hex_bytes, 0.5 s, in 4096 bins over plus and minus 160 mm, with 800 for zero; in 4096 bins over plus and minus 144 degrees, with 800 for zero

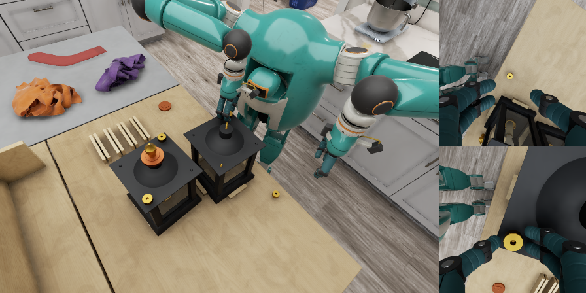R 66 547 544, 1 100 0, -48 0 -88, 30, tips 0 -24 146, 12 23 147, -12 23 146. L 298 503 328, 0 100 0, -44 0 -90, 45, tips 0 31 145, 12 -30 147, -12 -31 147. Base. Camera 770, 5 80 59, 100 -7 0

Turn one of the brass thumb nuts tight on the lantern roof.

7F98028068037FF4D1C22800800800800800800800800800800800800800800800A44800800800800800800800800800800800800
